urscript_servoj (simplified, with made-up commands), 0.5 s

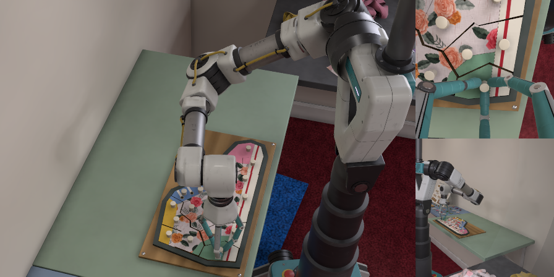R joints 56 15 -79 102 -121 94 127, 336 110 32, -1 5 -100, -71 71 4, 12, tips 0 -13 199, 11 6 199, -10 6 200. Torso joints 413. Base. Camera 462 1004 1420, -7 -68 -73, -100 9 1
servoj([0.9737, 0.2615, -1.3851, 1.7869, -2.1162, 1.6445, 2.2218])
rq_move(238)
set_thumb([0.000, -0.013, 0.199])
set_index([0.011, 0.006, 0.199])
set_middle([-0.010, 0.006, 0.200])
set_torso([0.413])
set_base([0.000, 0.000, 0.0000])

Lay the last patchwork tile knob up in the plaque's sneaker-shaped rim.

rq_move(223)
set_thumb([0.000, -0.018, 0.199])
set_index([0.014, 0.008, 0.199])
set_middle([-0.016, 0.009, 0.200])
